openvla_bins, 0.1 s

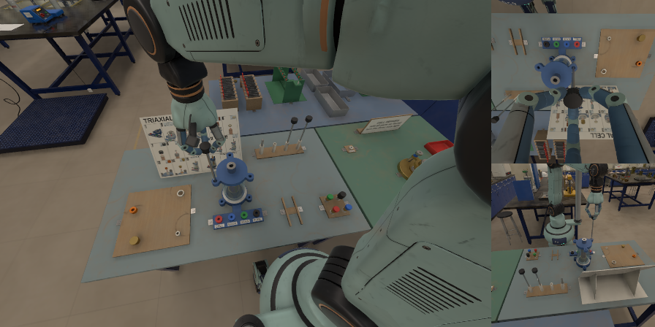R -106 -44 428, 0 57 82, -94 -29 20, 23, tips 0 -20 146, 17 10 146, -17 10 146. Base. Camera 718, 0 -57 -82

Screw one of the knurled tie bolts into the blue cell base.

128 138 142 128 128 128 16 128 128 128 128 128 128 128 128 128 128 128 128
